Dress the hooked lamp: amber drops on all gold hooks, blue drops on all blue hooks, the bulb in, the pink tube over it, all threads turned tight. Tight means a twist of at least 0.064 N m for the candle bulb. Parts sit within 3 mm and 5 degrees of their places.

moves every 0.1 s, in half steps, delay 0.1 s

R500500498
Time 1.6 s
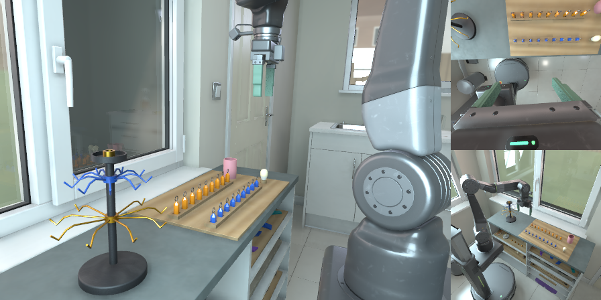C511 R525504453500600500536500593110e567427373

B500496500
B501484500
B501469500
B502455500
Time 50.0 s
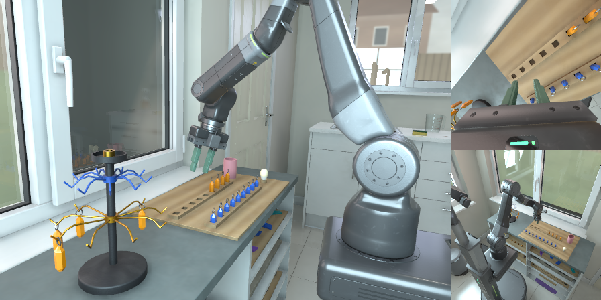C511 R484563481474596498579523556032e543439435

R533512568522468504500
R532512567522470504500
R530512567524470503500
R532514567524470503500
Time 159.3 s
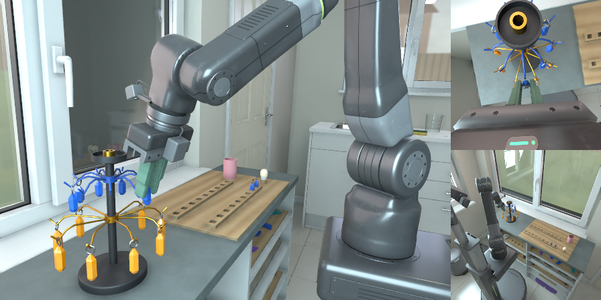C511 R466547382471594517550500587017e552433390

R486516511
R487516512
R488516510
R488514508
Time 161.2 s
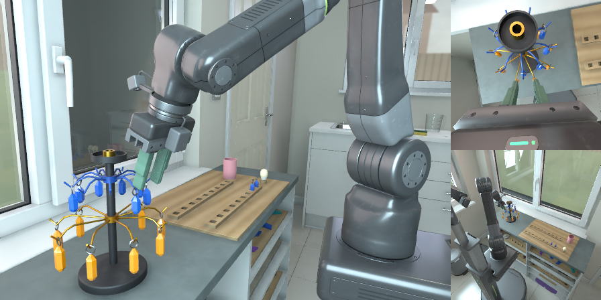C511 R471539385470594517549500587032e561430395

R553508594
R550516598500498500500
R548518597
R548520597500498500500
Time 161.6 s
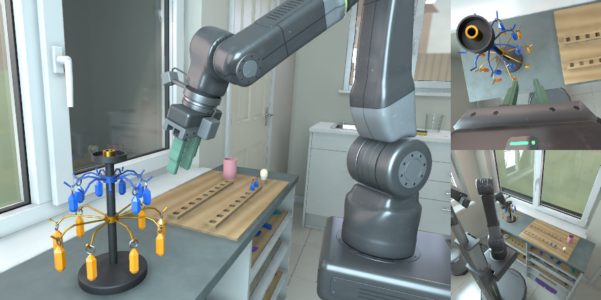C511 R482541406470594516548501588032e570428402

R546522597
R546522597
R546522597502498498500
R546522597
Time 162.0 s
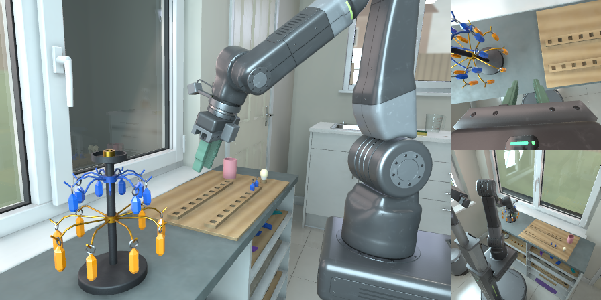C511 R491546424470594516547501588032e575427406

R544524596
R544524596500498500500
R544524598
R544524598
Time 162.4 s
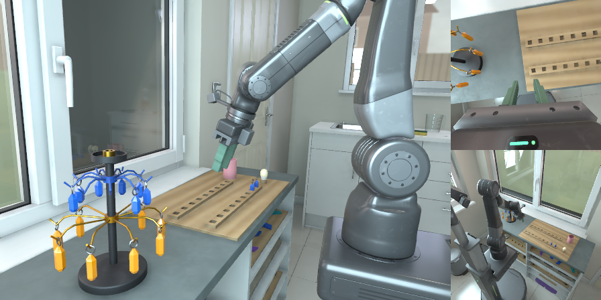C511 R500551445469594515546501589032e573427410

R544524598
R544524598502498498500
R544526598
R542526598
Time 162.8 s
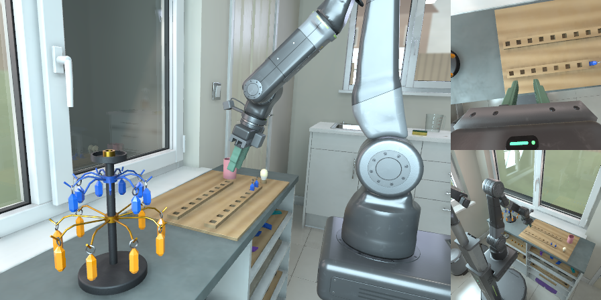C511 R511557469469594515545501589032e567429418

R542526598502498500500
R544526596
R544528596
R542528596500498498500
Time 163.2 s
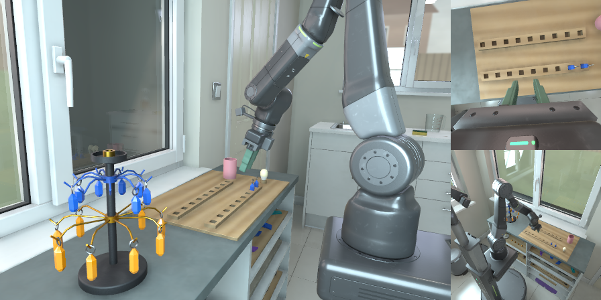C511 R520562487468594515544501590032e562432432

R542530596
R542530596
R539532591
R532536584500498500500
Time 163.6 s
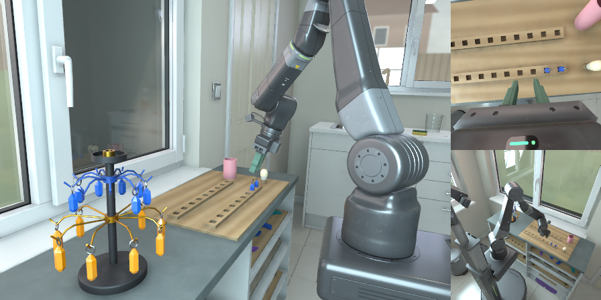C511 R529569509469594514543501590032e561438450

R519538559
R506534532
R500518512
R500506502
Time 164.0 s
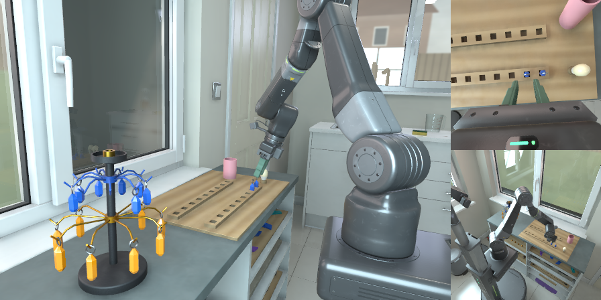C511 R532577520469594513542501591032e559444460

hold
hold
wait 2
R499498496
hold
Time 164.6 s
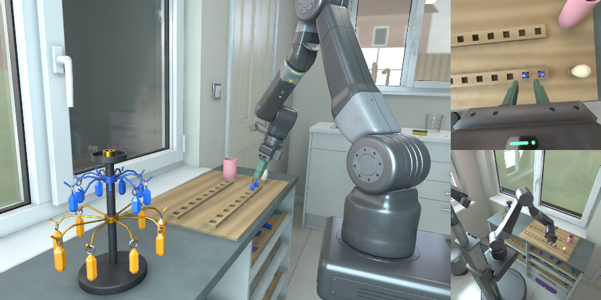C511 R532577520469594514542501591032e559444460

R499498496
hold
hold
hold
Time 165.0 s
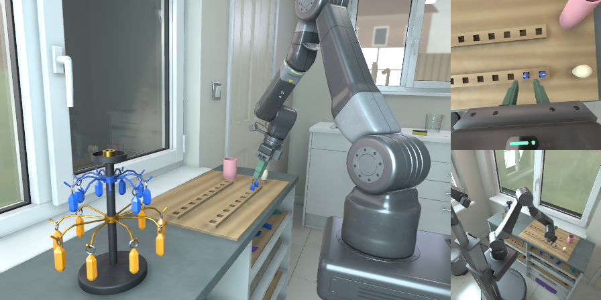C511 R531577520469594514542501591032e559444460

R494524501
R485548505
R480554506
R485544505502500500468
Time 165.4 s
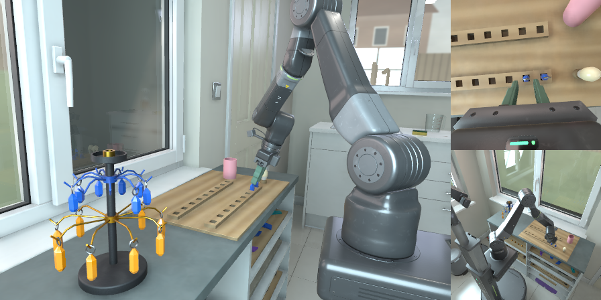C511 R529585521469594514542501591032e555449466

R492526500
R496510499
hold
hold
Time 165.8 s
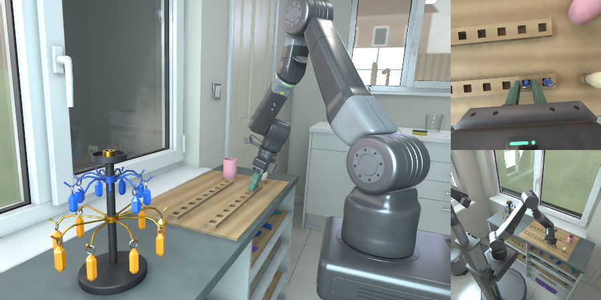C511 R527589522469594514542500591017e553452468

hold
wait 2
R500480498
R499458494
R493438474500504498500
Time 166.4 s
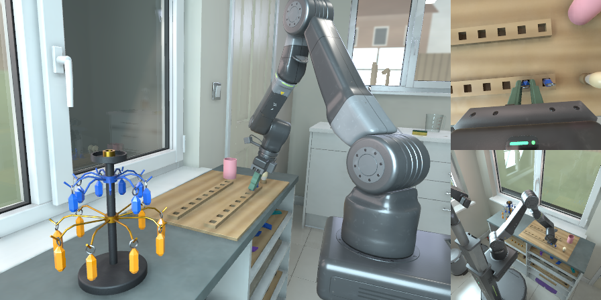C511 R527586522469594514542500591016e554449465

R485432450500506498500
R476442424498510500500
R469458408498512500500
R465468399498512498500
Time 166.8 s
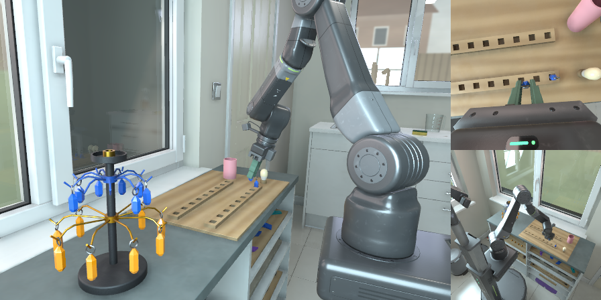C511 R523574509470594516547500588016e555439449

R465472397498512498500
R465472397498514500500
R466474395498514500500
R466476395498514500500
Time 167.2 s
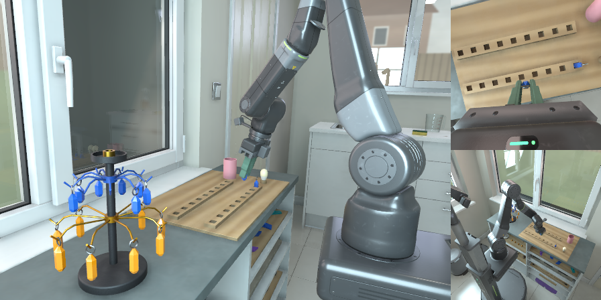C511 R516568488474595518556500583016e556433431

R465476397498514500500
R465478397498514500500
R466478395498514500500
R466480395498514502500
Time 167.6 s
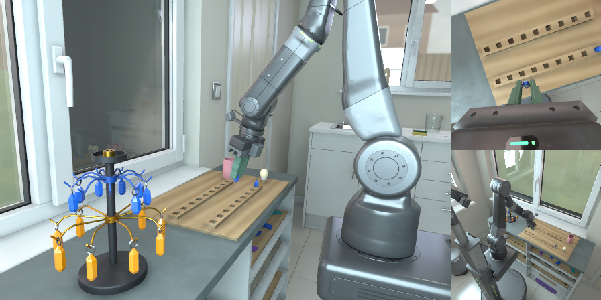C511 R507562462477595520565499576016e560430417

R465480397498514502500
R463480397498514500500
R463480397498514500500
R463480399498514500500
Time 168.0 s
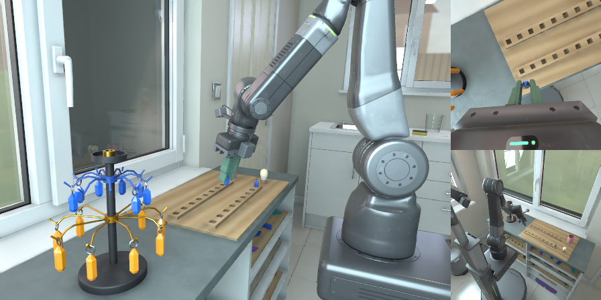C511 R500558443479595522571499570016e564429408

R463480399498514500500
R461480398498514500500
R461480397498514500500
R461480398498514500500
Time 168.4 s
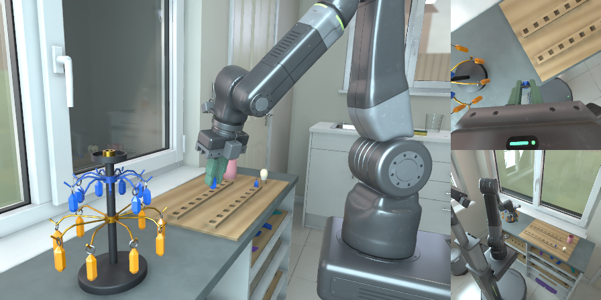C511 R492554421481595524578499563016e563429402

R461482398498514500500
R459482398500516500500
R457482400500516500500
R454482401500514500500
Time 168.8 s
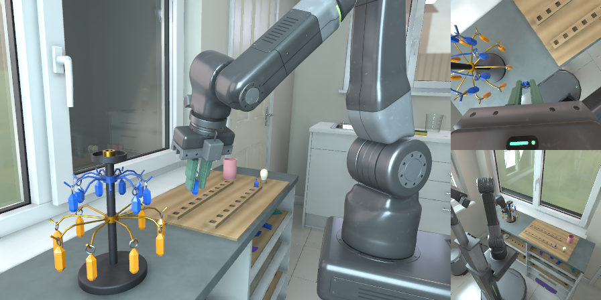C511 R484549398484595527584499554016e558431394

R449482406500514500500
R440482413500516500500
R430482421500516502500
R421486437502516502500
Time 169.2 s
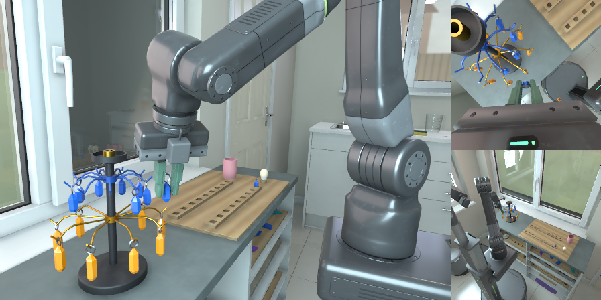C511 R471546378487595529590499544016e547436384

R417492455502514502500
R434506485502510502500
R458516508502506502500
R483512513
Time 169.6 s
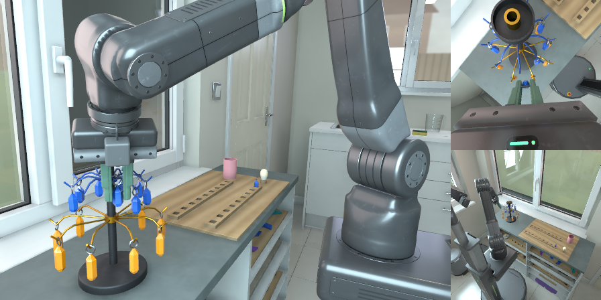C511 R456546370489594532594499535016e536443378

hold
hold
R502498500
R502500502
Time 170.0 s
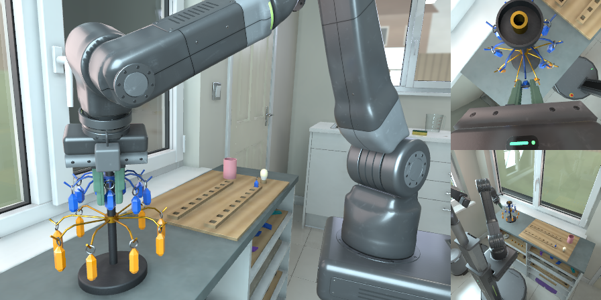C511 R454547371488594532594500535016e535443378

R500508508
R499516516
R497518518
R497516518
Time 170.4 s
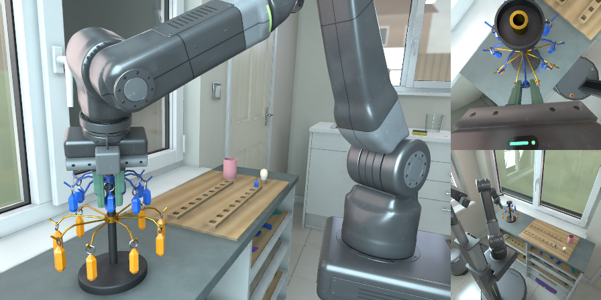C511 R454549373489594532594500535016e534444378

R497514516
R499514514500500500516
R500512512
R498510510
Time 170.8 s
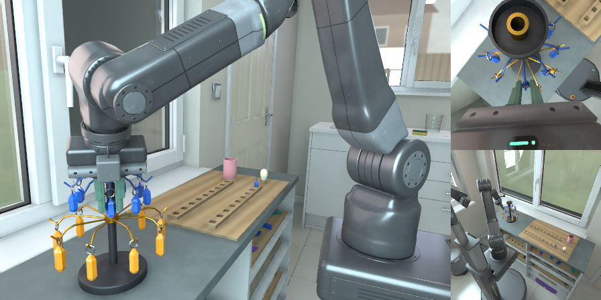C511 R453553376489594532594499535016e532445379

hold
hold
hold
hold
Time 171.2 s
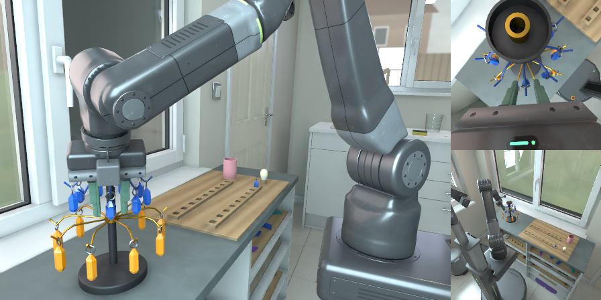C511 R452554377489594532594499535032e531445379

hold
hold
hold
hold
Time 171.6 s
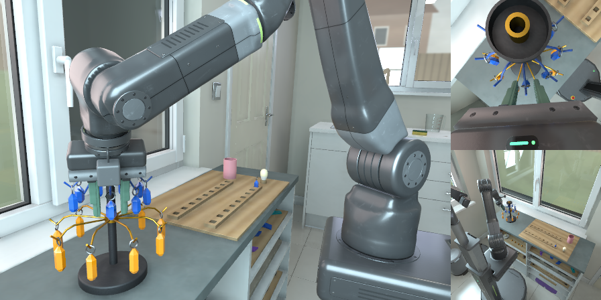C511 R452554377489594532594499535032e531445379

R505498505
hold
hold
hold
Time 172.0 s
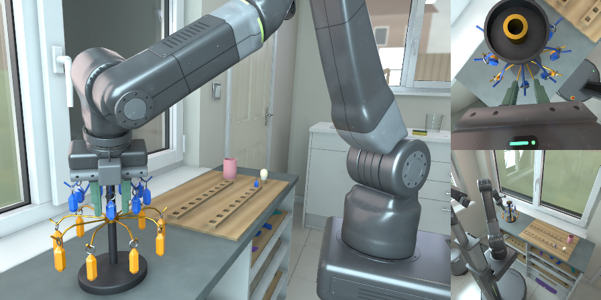C511 R453554378489594532594500535032e532445379

R506478489
R513452478500500502500
R522428474500498502500
R530416482500496500500
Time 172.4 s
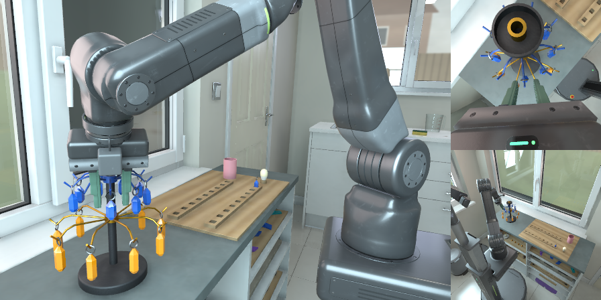C511 R455545374488594532594500535032e537442380

R545432519498492500500
R559458565498488500500
R562480590498486500500
R561494594498486500500
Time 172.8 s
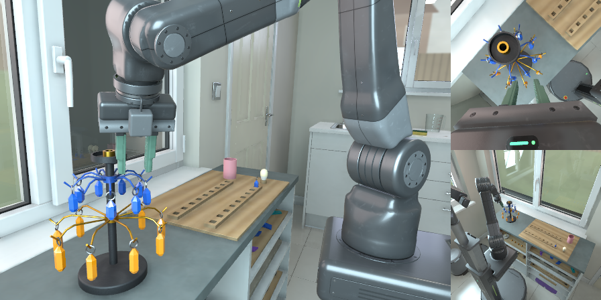C511 R466535384485594530590501543032e551434389

R556504597498486500500
R554510598500486500500
R554514598500488500500
R552518596500488498500
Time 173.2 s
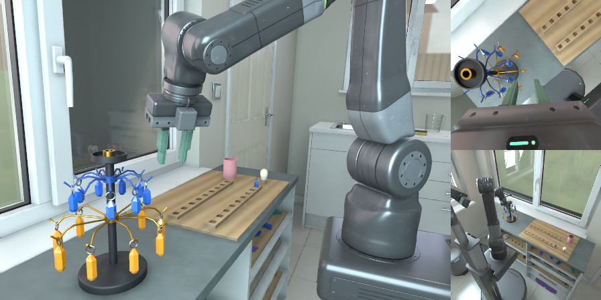C511 R478537405482595527585501552032e563429399

R550520598500486498500
R550522598500486500500
R550524598500488500500
R548524597500488500500
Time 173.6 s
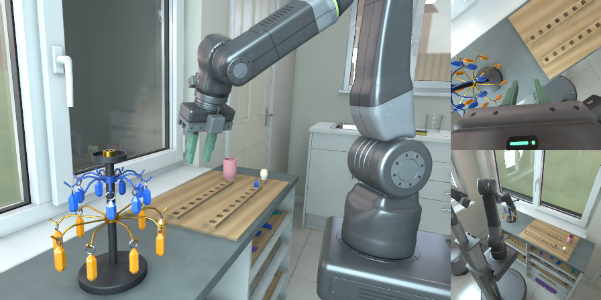C511 R488542426480595524580501560032e570428405

R548524597502488500500
R548524597502488500500
R548524597502486500500
R548526597500486500500
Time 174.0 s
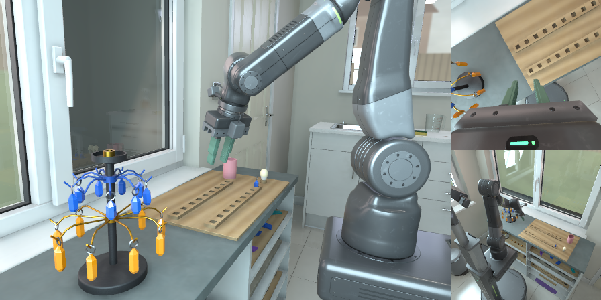C511 R499547447477595522573502568032e573427409

R548526597500488498500
R546526597502488498500
R546526597502488500500
R548528597502488500500
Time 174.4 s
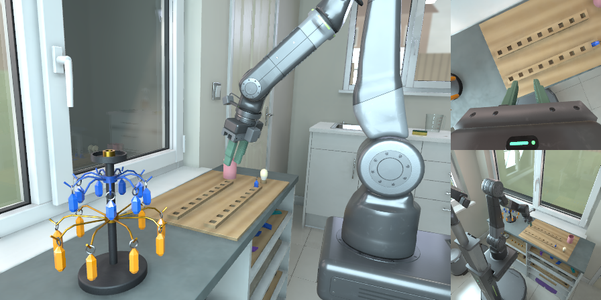C511 R509553468475595520566502575032e569428415

R546528599502486500500
R546528599502486498500
R546528599502488498500
R546528599502488500500
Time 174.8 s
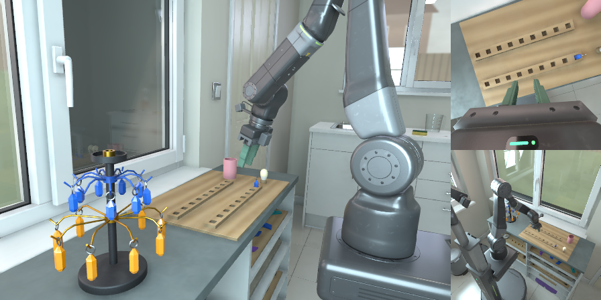C511 R519559489473595518558501581032e563431428

R546528599502488500500
R546530597502486500500
R545530594502486500500
R545532594502488500500
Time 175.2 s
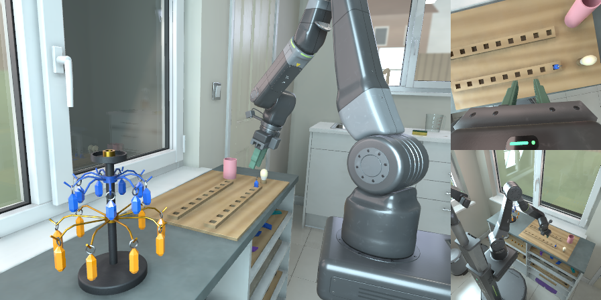C511 R529566511470594516550501587032e562437446

R543534592502488500500
R536538585502488500500
R521538561502492500500
R508534534
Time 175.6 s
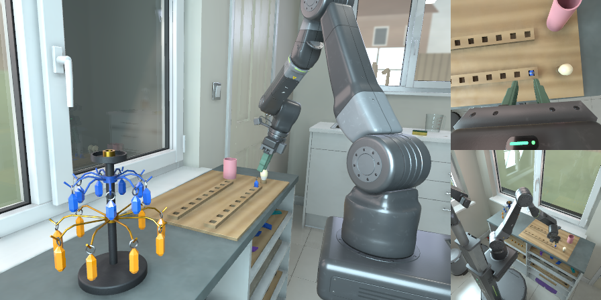C511 R536574529469594514542501591032e562445463

R502518513
R500504502
hold
hold
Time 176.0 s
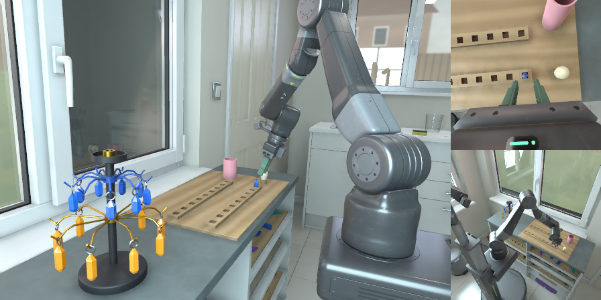C511 R536577531469594514542500591032e561447466

hold
hold
R499498494
R497498493
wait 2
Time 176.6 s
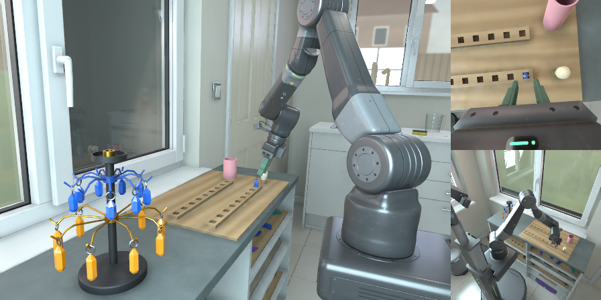C511 R536577530469594514542500591032e561447465

hold
R493524503500498500500
R485548505
R480554506
R483544503500500500468
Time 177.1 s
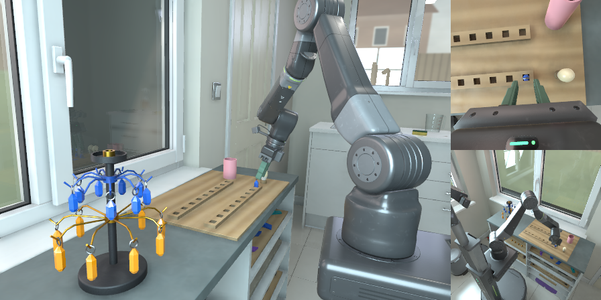C511 R534584531469594514542501591032e558452471

R492528500
R496510499
R500500500
hold
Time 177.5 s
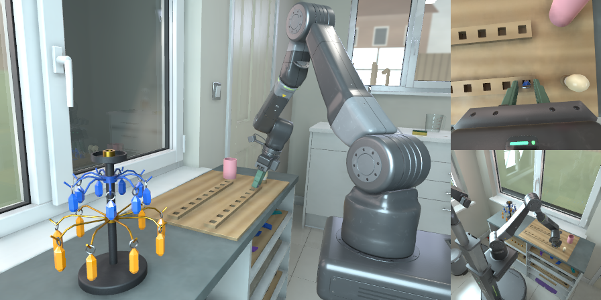C511 R532589532469594514542501591018e556455474

hold
hold
hold
hold
R500480498
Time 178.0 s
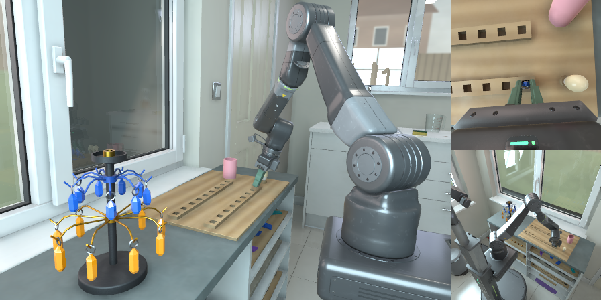C511 R532589532469594514541501591016e556455474

R499460494
R493440474500504498500
R483432452498510498500
R476438428496514497500
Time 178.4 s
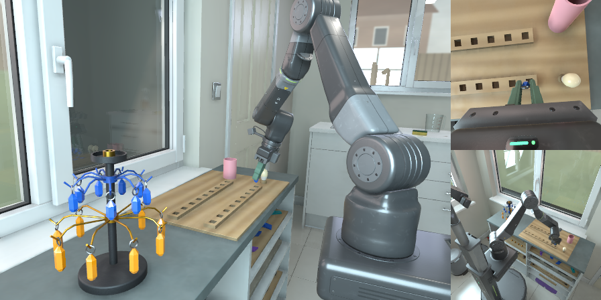C511 R530578527470594515545500589016e557447464

R469452410496518497500
R466462404496520497500
R464466401495520497500
R464468401495520497500
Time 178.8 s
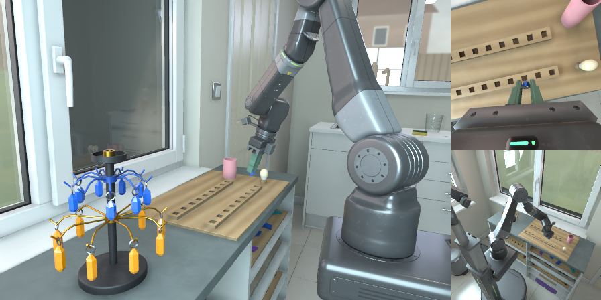C511 R523569507475595516557502582016e557438446

R465468399496520497500
R465470399496520497500
R465470399496522497500
R464472401496522497500
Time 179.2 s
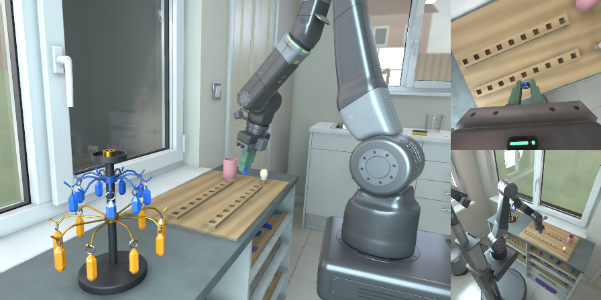C511 R515562486480596517569501572016e559432429

R464472401496522497500
R464472401495522497500
R465472399496520497500
R465474399496520499500
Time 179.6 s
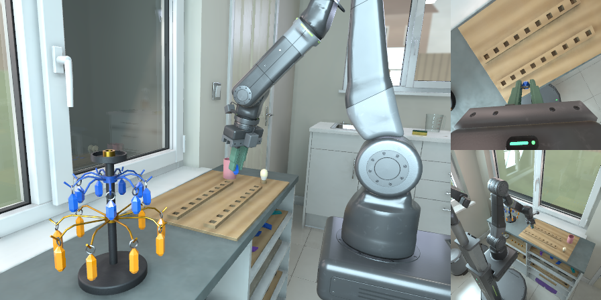C511 R507556464485597519579500561016e563429416

R464474401496522499500
R463474401496522497500
R463474401496522497500
R461476400496522497500
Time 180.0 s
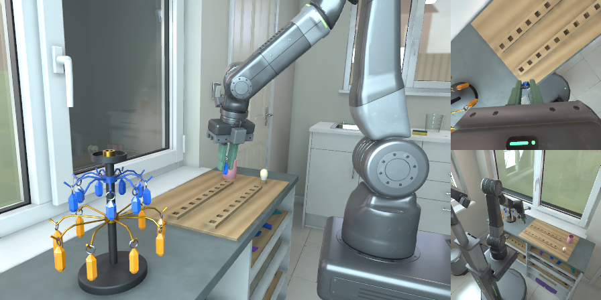C511 R499550443490598520588500547016e567428409

R461476400498522498500
R461476400498522498500
R463476401498522498500
R461476400498522498500
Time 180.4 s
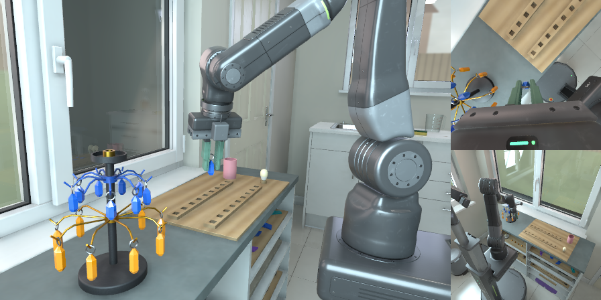C511 R491545421495598521595498533016e565429404

R458476402498522498500
R456476402498524498500
R456478404498524498500
R454480405500522498500
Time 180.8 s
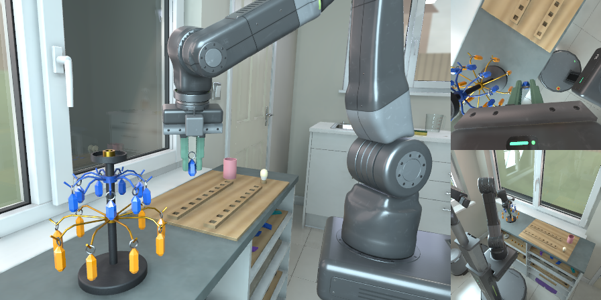C511 R481539397501598522599496514016e558431397

R451482407500522498500
R447484408502524498500
R442488411502524498500
R435494418504524499500
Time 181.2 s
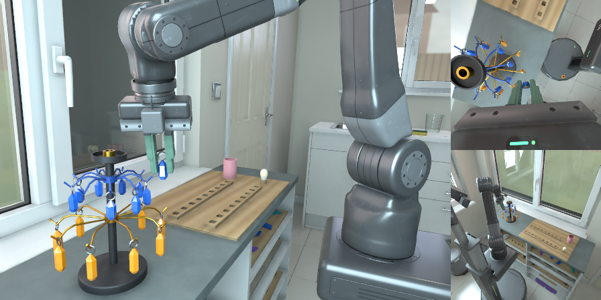C511 R468536377506597524600495496016e546436387

R427498426506526501500
R417508445507526504500
R409518468509526504500
R407530494509526504500
